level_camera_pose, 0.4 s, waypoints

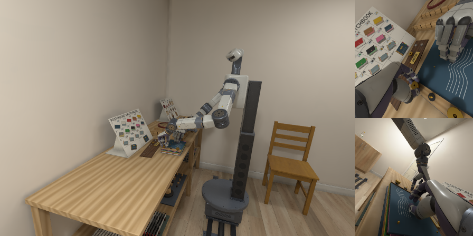R 26 541 1330, -32 74 -59, -36 -67 -65, 8, tips 15 38 122, 24 61 125, 7 61 125, -10 40 66, -21 39 59. L -67 535 1232, 0 100 -1, 66 -1 -75, 14, tips 14 -30 123, 25 -57 125, 5 -61 125, -10 -43 56, -22 -41 51. Base. Camera 590, 1 25 97, 100 -5 0
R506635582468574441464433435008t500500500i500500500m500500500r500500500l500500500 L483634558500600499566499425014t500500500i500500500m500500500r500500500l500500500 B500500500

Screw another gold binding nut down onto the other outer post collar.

R506639583468576443463435434044t498465503 L483634557500600500491500400000t503467485i496517492m500517492
